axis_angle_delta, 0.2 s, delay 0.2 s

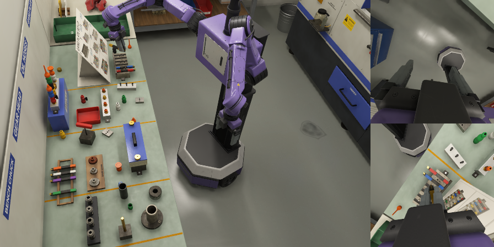R 468 -425 177, -12 23 -97, 88 47 1, 11. L 380 430 246, 0 0 -100, 0 -100 0, 94. Base. Camera 1070 1024 1351, -39 -51 -76, -83 55 6

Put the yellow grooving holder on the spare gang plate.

right position: -2.2 -1.5 -5.8; rotation: -0.01 0.01 1.00 40.7; gripper: 0.0
left position: 0.0 0.0 0.0
base: 0.0 0.0 0.0
